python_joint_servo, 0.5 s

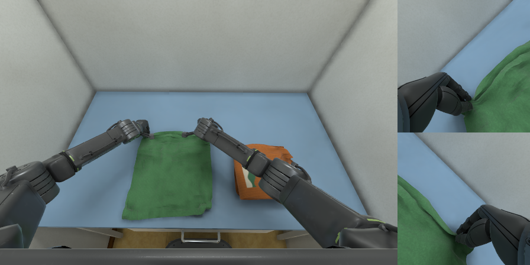R joints 40 5 -60 59 2 -54 59, 603 -11 827, 6 0 -100, 100 0 6, 0, tips 12 30 105, 18 42 105, 3 42 105, -11 38 103, -23 40 92. L joints 41 38 -68 73 23 -39 55, 596 242 824, 6 0 -100, -100 0 -6, 0, tips 13 -30 105, 19 -42 106, 4 -40 107, -10 -39 103, -23 -40 92. Torso joints 838. Base. Head 0 54. Camera 128 1 1498, 58 0 -82, 0 -100 0
right.servo_j([0.694, 0.085, -1.045, 1.028, 0.033, -0.946, 1.032])
right.gripper.move(0.000)
right.move_thumb(0.012, 0.030, 0.105)
right.move_index(0.018, 0.042, 0.105)
right.move_middle(0.003, 0.042, 0.105)
right.move_ring(-0.011, 0.038, 0.103)
right.move_little(-0.023, 0.040, 0.092)
left.servo_j([0.722, 0.671, -1.187, 1.278, 0.394, -0.685, 0.952])
left.gripper.move(0.000)
left.move_thumb(0.013, -0.030, 0.105)
left.move_index(0.019, -0.042, 0.106)
left.move_middle(0.004, -0.040, 0.107)
left.move_ring(-0.010, -0.039, 0.103)
left.move_little(-0.023, -0.040, 0.092)
torso.move(0.838)
base.move(0.000, 0.000, 0.000)
head.move(0.000, 0.951)

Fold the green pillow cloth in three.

right.servo_j([0.646, 0.142, -1.051, 1.192, -0.062, -1.002, 1.093])
right.move_thumb(0.014, 0.048, 0.099)
right.move_index(0.017, 0.033, 0.101)
right.move_middle(0.003, 0.037, 0.103)
right.move_ring(-0.010, 0.039, 0.103)
right.move_little(-0.023, 0.041, 0.092)
left.servo_j([0.660, 0.733, -1.139, 1.420, 0.258, -0.710, 1.052])
left.move_thumb(0.015, -0.048, 0.099)
left.move_index(0.017, -0.033, 0.102)
left.move_middle(0.004, -0.034, 0.103)
left.move_ring(-0.010, -0.039, 0.102)
